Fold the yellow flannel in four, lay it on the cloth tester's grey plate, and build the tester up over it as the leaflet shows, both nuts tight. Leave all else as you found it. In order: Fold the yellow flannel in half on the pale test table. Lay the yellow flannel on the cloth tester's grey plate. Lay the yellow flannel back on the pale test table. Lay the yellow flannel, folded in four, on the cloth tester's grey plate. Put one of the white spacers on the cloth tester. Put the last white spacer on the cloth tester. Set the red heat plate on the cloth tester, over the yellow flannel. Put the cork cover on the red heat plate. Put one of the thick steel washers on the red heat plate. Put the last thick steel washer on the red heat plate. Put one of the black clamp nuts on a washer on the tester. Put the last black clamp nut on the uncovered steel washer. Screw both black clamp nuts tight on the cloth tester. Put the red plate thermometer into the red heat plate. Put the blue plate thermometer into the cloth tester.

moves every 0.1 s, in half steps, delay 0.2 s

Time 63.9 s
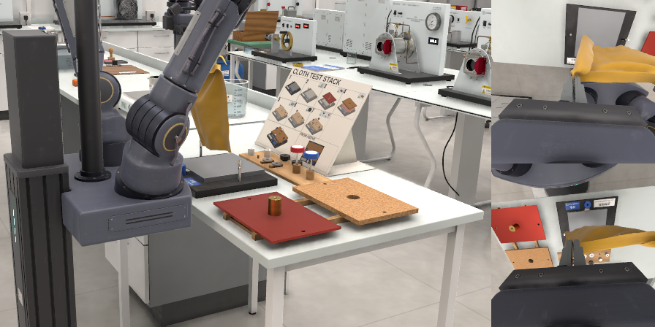C517 R475569688500600500450500587002e492514612 L453569727500600500549500413002e376511713

hold
hold
hold
hold
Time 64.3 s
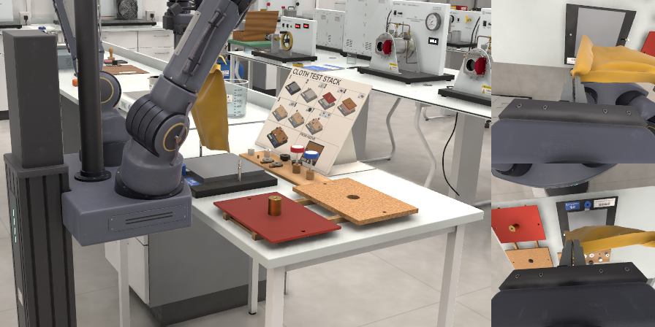C517 R475569688500600500450500587002e492514612 L453569727500600500549500413002e376511713

hold
hold
R498498498 L498498498502458500500
R496498501 L498498498502418500500
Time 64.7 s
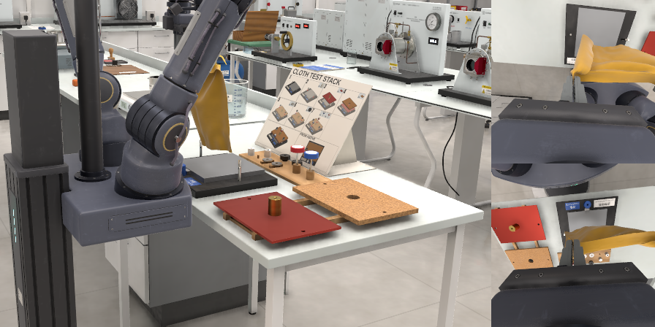C517 R475569688500600500450500587002e492514612 L453569727500600500549500413002e376511713

L500498498500404498500
R496500503 L500500498500402498500
L498500498500402500500
L498498498500400500500
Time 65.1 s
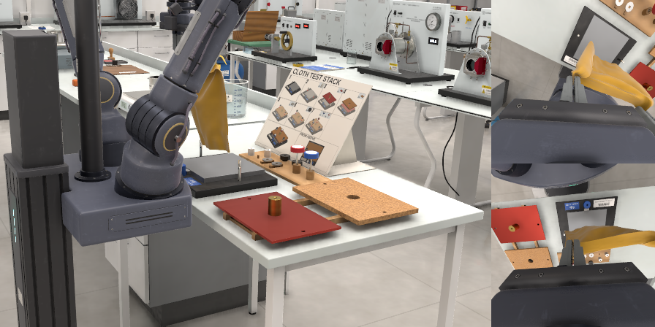C517 R475569689500600500450500587002e492514613 L453569727500600500584500445002e376511713

R498498498 L499498496500402500500
L499498496500404500500
L498498498500402500500
L498498498500400500500
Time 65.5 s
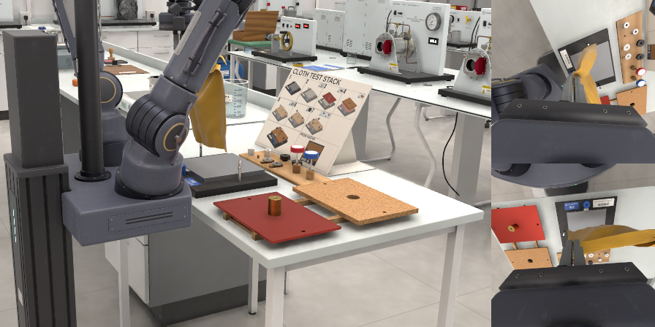C517 R474569689500600500450500587002e492515613 L453569727500600500599500515002e376511712

R499498496 L497500496500402500500
R501498494 L499500496500402500500
R502500491 L500498498502404500500
L500498498502410500500
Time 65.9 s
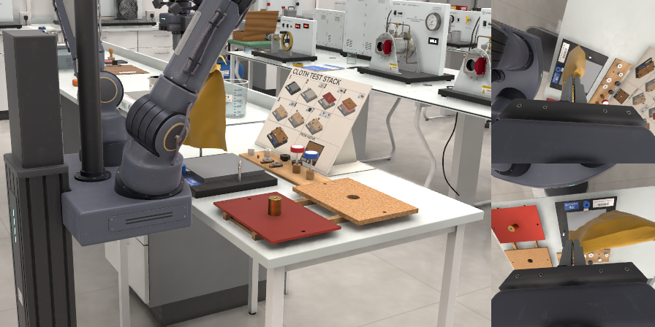C517 R474569689500600500450500587002e492515613 L453569727500600500564500577002e376510711

R501498494 L498498498500442500500
R499498496 L498498498500478500500
hold
hold
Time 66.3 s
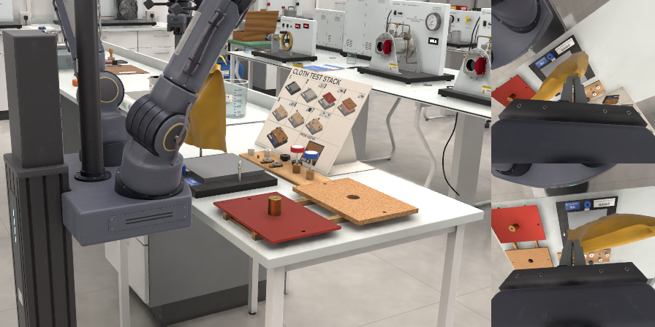C517 R475569688500600500450500587002e492514612 L453569727500600500509500600002e377510710

hold
L497500496500498500500
hold
hold
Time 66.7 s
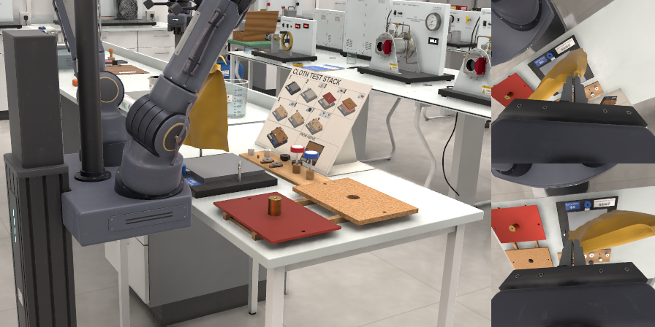C517 R475569688500600500450500587002e492514612 L453569727500600500508500600002e377510710

L500498498 B500502500
B500509500
B500520500
B500532500
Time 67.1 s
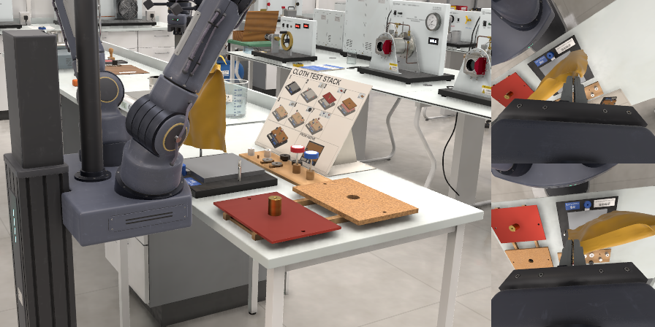C517 R475569688500600500450500587002e492514612 L453569727500600500507500600002e376510710

B500542500
B500551500
B501556500
B501562499
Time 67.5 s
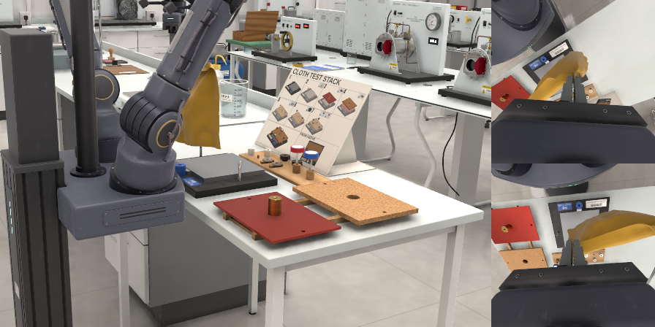C517 R469569699500600500450499587002e486514623 L447569738499600500507500600002e370510721

B501566499
B500567500
B500565500
B500563500
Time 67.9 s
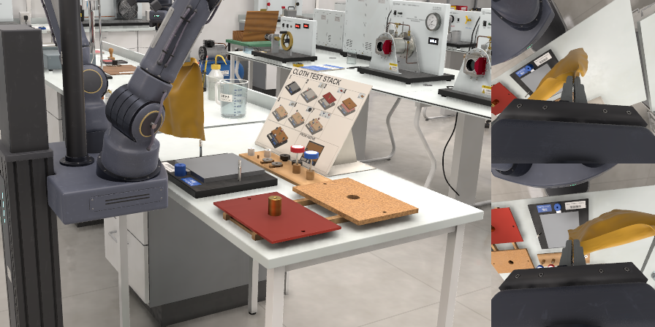C517 R456569722500600500451500587002e473514646 L434569761499600500507500600002e357510745

B501559500
B501552500
B500543499
B500535500
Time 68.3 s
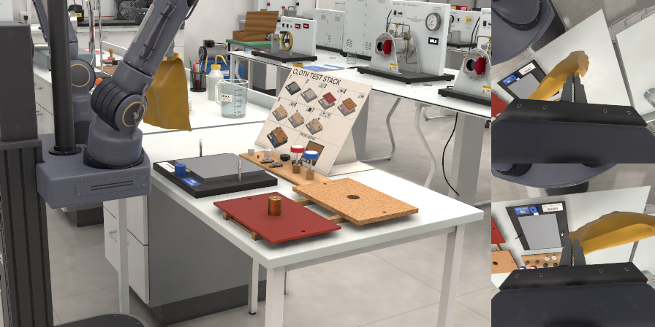C517 R442569747500600500450500587002e460514670 L420569785500600500507500600002e344510768

B500524500
B500512500
hold
hold
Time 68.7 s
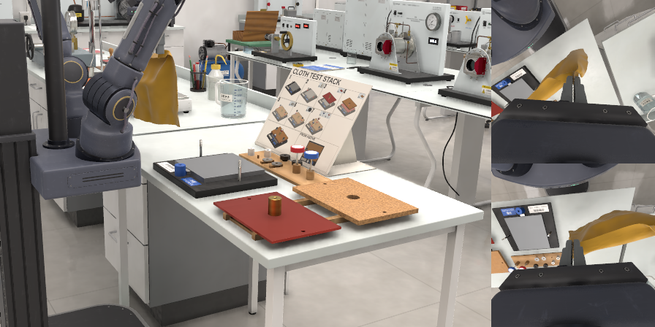C517 R434569760500600500451500587002e452514683 L412569799500600500507500600002e336510782

hold
hold
hold
hold
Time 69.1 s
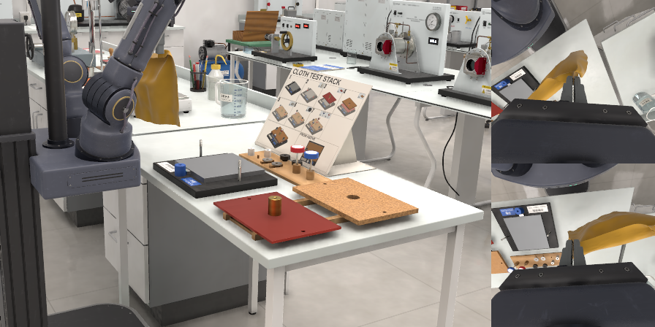C517 R434569760500600500451500587002e452514684 L412569799500600500507500600002e336510783

hold
hold
hold
hold
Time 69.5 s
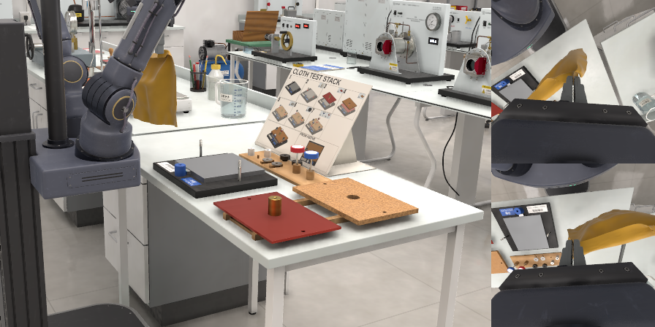C517 R434569761500600500451500587002e451514684 L412569799500600500507500600002e336510783

hold
hold
hold
hold
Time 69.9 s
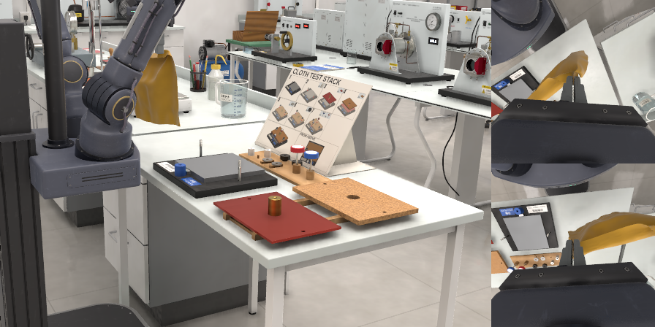C517 R434569761500600500451500587002e451514684 L412569799500600500507500600002e336510783

hold
hold
hold
hold
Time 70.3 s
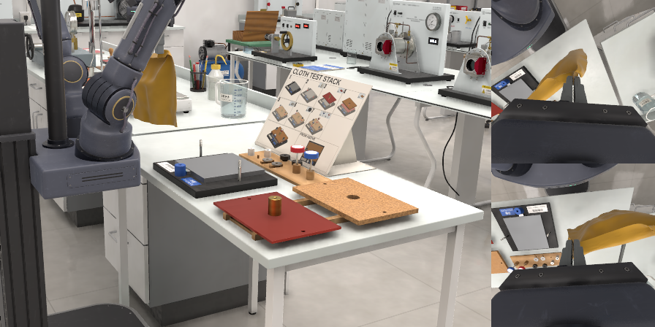C517 R434569761500600500451500587002e451514684 L412569799500600500507500600002e336510783

hold
hold
hold
R482514489500502500500 L491514496500508500500
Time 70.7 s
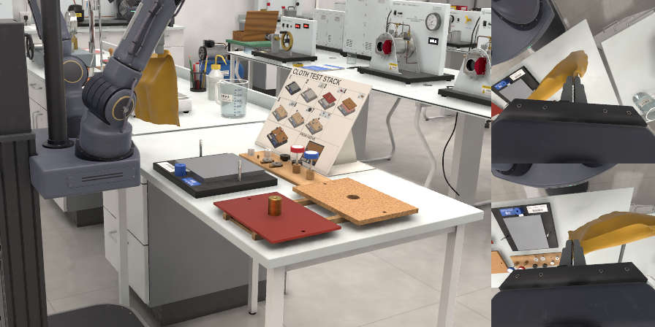C517 R434569761500600500451500587002e451514684 L412569799500600500507500600002e336510783

R461530479500504500500 L484530491500516500500
R444542472500506500500 L477542488500522500500
R440550470500506500500 L477550488500526500500
R458560479500506502500 L493560497500524498500
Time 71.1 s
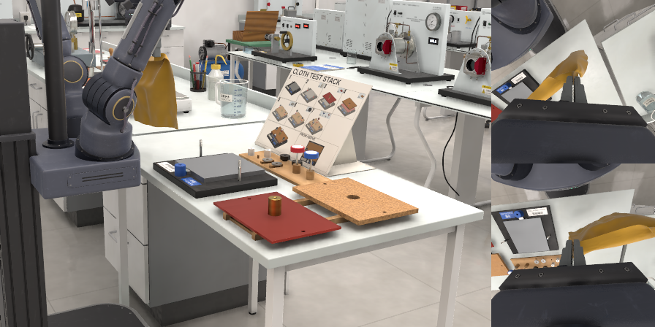C517 R431573759500600500452500588002e451514683 L411573799499600500513500599002e335510782

R482568493498506502500 L511568506500520498500
R518568511497504505500 L532570519500510500500
R543564525497500507500 L548566528
R556564528497500507500 L554564531
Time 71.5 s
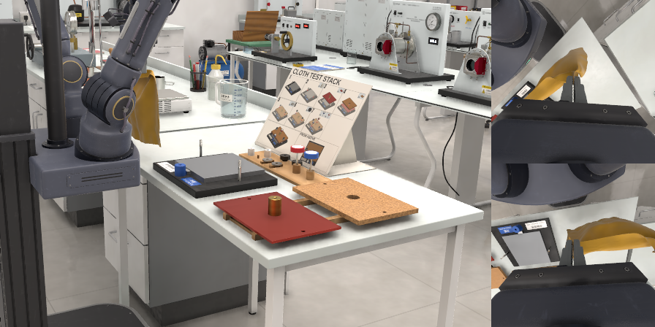C517 R422586755499600499456500590002e450513683 L409586798500600500530500595002e335510782

R556564530497500505500 L554564531
R554560531497500505500 L554562531
R554558531497500507500 L557560532
R557558532497500507500 L557558532
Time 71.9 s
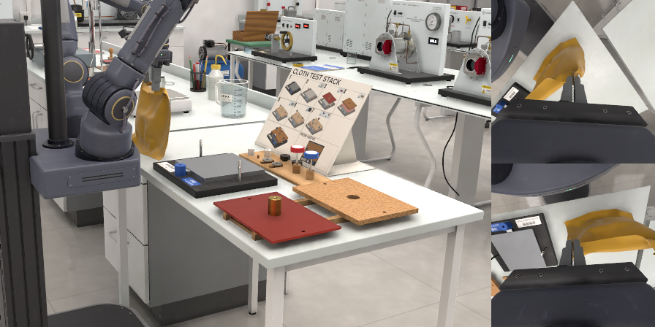C517 R432600761495600497457501590002e458519691 L420600805499600499531501595002e351509791

R559556534497500507500 L559556532
R559554534497500507500 L561556533
R561550533497500507500 L561554535
R561550533495500507500 L561552533
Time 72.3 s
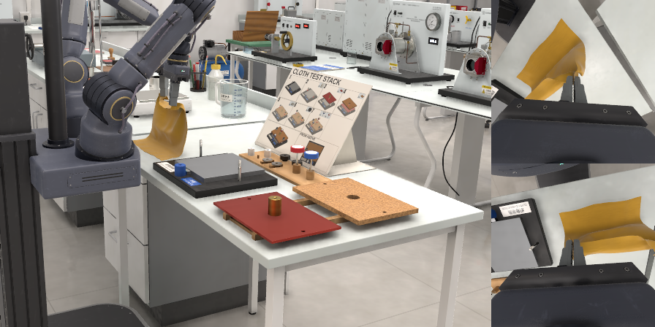C517 R445613768489599494457501590002e466528700 L433614812499600499531501595002e368513801

R563548535496500509500 L561550533
R563546535496500509500 L561548535
R561542533495500507500 L560544536
R559540532495500507500 L557540532
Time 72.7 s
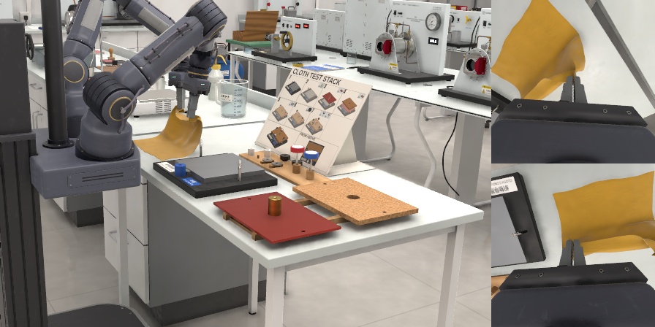C517 R459624776483598490457501590002e473540708 L447625820499600499531501595002e385520808

R559536534496500509500 L559538532
R559532534496500509500 L559536534e551554523
R559532534495500507500 L557534534e549556523
R550528529497500507500 L550528527e542548517
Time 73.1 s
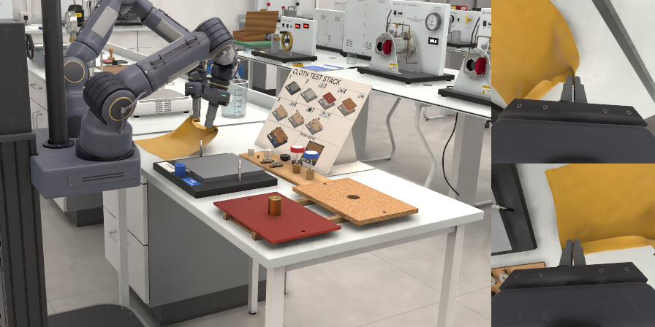C517 R472633784476596486457502590002e477554717 L460635827500600499531501595002e398530813

R536518520497500505500 L538518517
R520510510 L520510509
hold
hold
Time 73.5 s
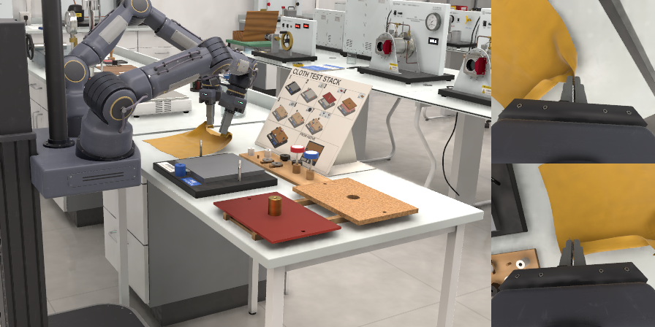C517 R483639790470594483456502590002e476567727 L471642834500600500531501595002e407540817

hold
L500498498
hold
hold
R502500498500500500538 L502502500502502500538
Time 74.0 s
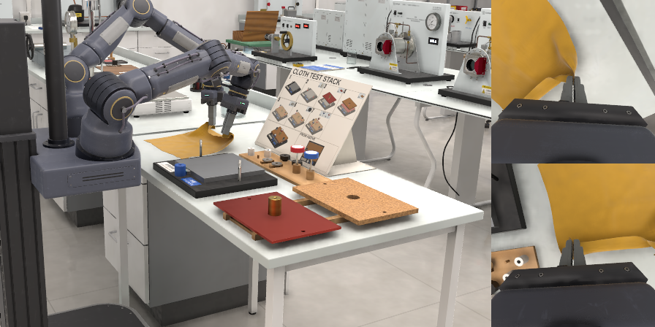C517 R484640791471594483456503590002e475568728 L472642834500600500531500595002e408541817

R504504499 L504504501
L502502500500500500500
R502498500 L500496500
R506484499 L503486508
R510474500 L509474515
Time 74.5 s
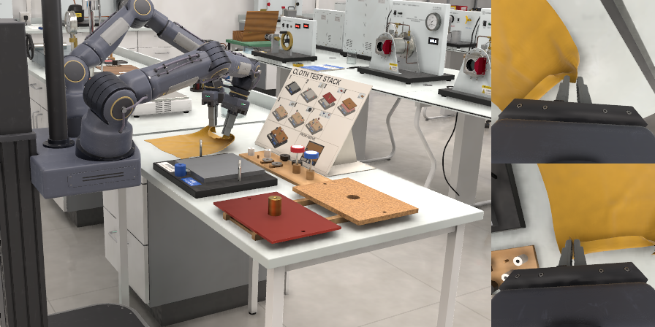C517 R485640791470594483456503590010e475569729 L472643834500600500532500595020e408542817

R514466499503500495500 L508466519
R512464500508500488500 L501462518
R509464496511500482500 L493460516
R505464495512500479500 L488460512
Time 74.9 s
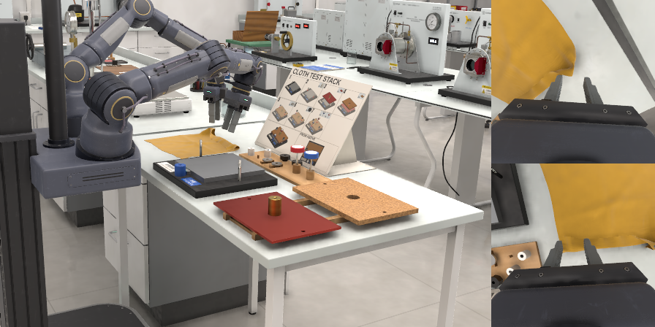C517 R487636792472595484456503590040e474568729 L474638837500600500531500595040e408541817

R503472495511500482500 L487468508
R501480496508500486500 L491478506500508500500
R499492496504506491500 L494490503500546500500
R497498494503514493500 L498496500500586500500
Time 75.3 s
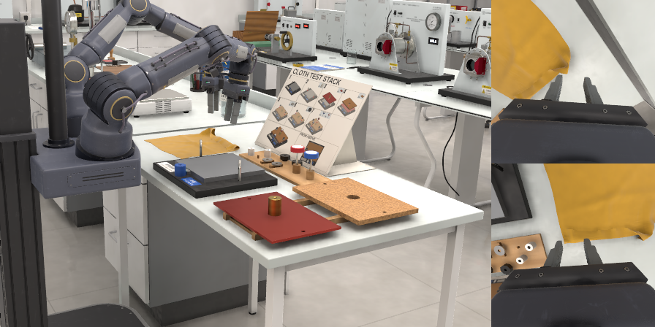C517 R489629791485599491457501590040e475557722 L472631841500600500531500595040e405538817

R492500491503522493500 L500498498500606500500e490518522
R488500490503528493500 L500498498500610500500
R486500490502530491500 L500498498500610500500
R488500490502530491500e499484486 L499498496500608500500
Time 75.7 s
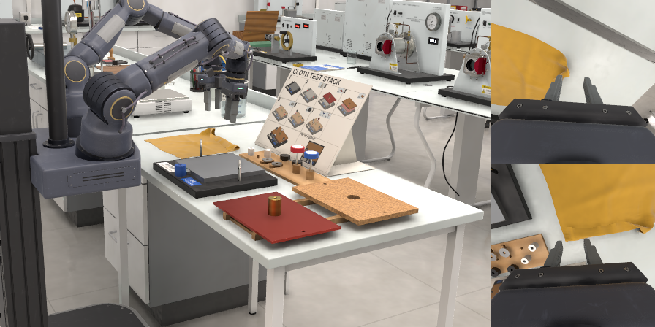C517 R488628790491599495465501594040e475552719 L472630841500600500575500566040e403540819

R488500490504532491500 L497498496500610500500
R490500492504530491500 L499498496500612500500e492520522
R491500494503522493500 L500498498500608500500
R493500495501516496500 L498500500500610500500
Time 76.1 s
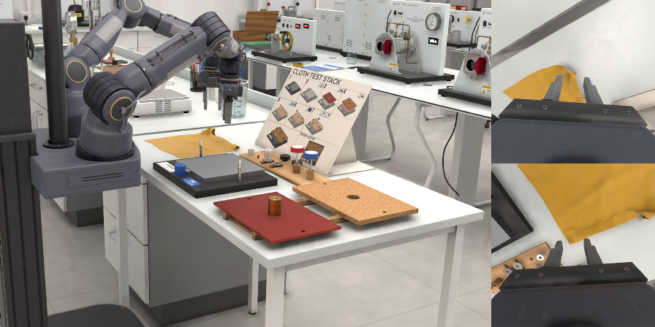C517 R486629789496600499488501599040e474547715 L472629841500600500599500489040e400542823

R497500494 L500498498500612500500
L499498496500602500500e495520515
L500498498500564500500
L498498498500522500500
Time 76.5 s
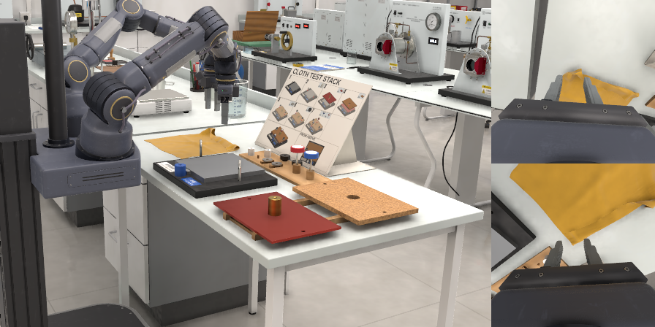C517 R484629788500600500501500600040e473544714 L472629841500600500560500420040e399546827

hold
hold
hold
hold
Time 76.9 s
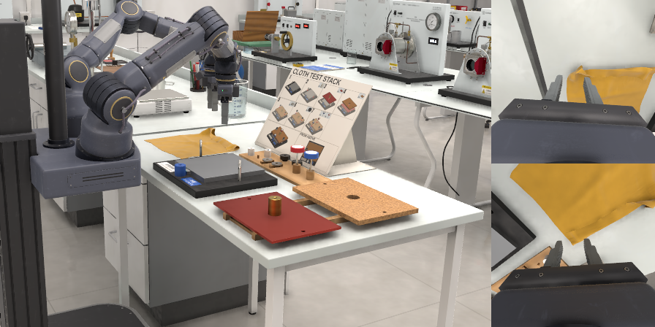C517 R484629788500600500500500600040e473544714 L472629841500600500535500406040e398547828

L500498498
L502498498
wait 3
R497500496500506500500 L493500493500508500500
R495502493500512500500 L486504490500518500500
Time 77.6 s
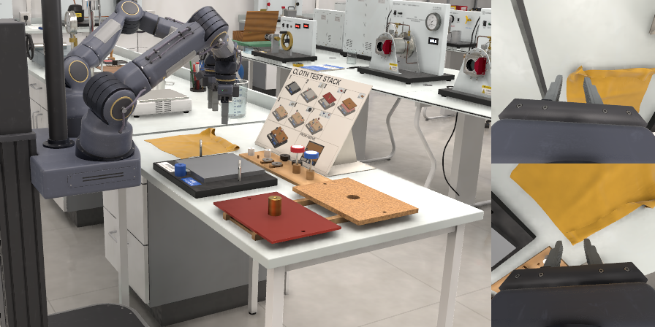C517 R484629788500600500500500600040e473545714 L472629841500600500535500406040e398547828

R492506491500520500500 L480506490502526500500
R492508491500524500500 L475508486502532500500
R492510489500526500500 L473508485500534500500
R492508489500526500500 L473508485500536500500
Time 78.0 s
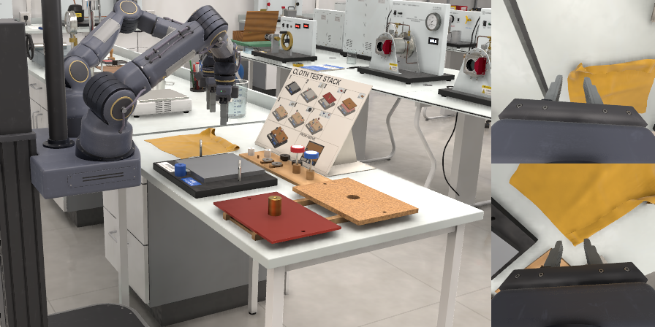C517 R484630787500600500509500600040e473544714 L470630840500600500524500403040e396546829

R490508490500526500500 L473508485500538500500
R490510490500526500500 L475508484500536500500
R492510491500526500500 L475506486500534500500
R492508491500526500500 L475506484500536500500e481504510
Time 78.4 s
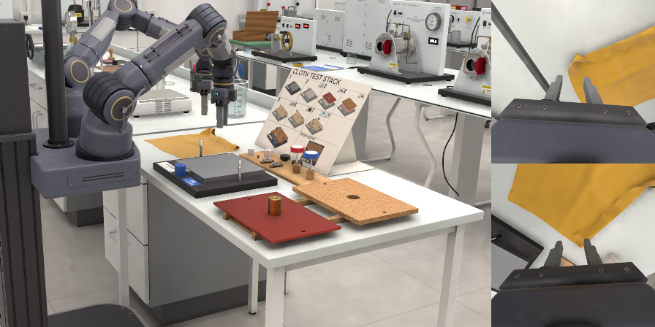C517 R482632785500600500528500596040e472542714 L464633837500600500497500400040e391545830

R492508491500526500500 L475508486500536500500
R492508489500526500500 L475508486500536500500
R492508489500526500500 L475508486500536500500
R492508489500526500500 L475508484500536500500
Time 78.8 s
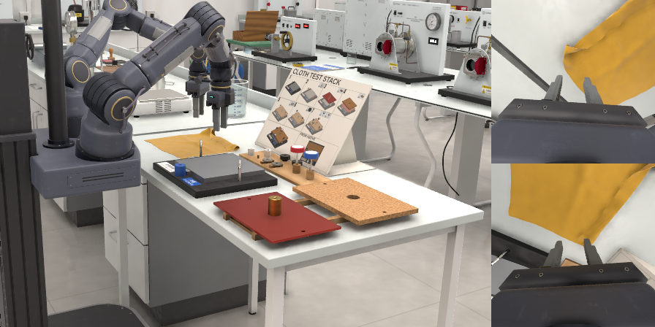C517 R480634784500600500547500588040e471541714 L459635835500600500471500404040e386544832

R492508489500526500500 L475508484500536500500
R492508491500526500500 L475508484500536502500
R492510491500526500500 L473508485500536502500
R492510489500526500500 L475508484500536500500
